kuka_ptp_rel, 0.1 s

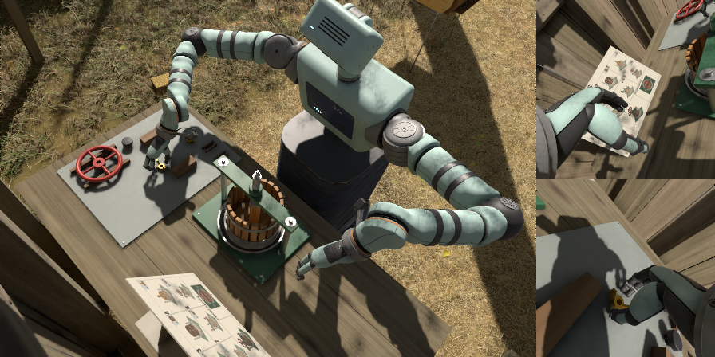R joints 56 75 -45 111 69 -70 72, 579 -289 17, 0 0 -100, 100 6 0, 33, tips 13 17 104, 18 62 105, 3 63 105. L joints 95 99 -58 108 124 -77 34, 543 315 259, 0 0 -100, -91 42 0, 66, tips 13 0 105, 17 -79 106, 4 -79 105. Torso joints 122. Base. Camera 871 415 1042, -43 -36 -83, -73 68 8

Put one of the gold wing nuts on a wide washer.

R: PTP_REL {A1 -0.06, A2 -0.01, A3 -0.02, A4 -0.01, A5 -0.08, A6 0.07, A7 0.00}
R: GRIP(33.6)
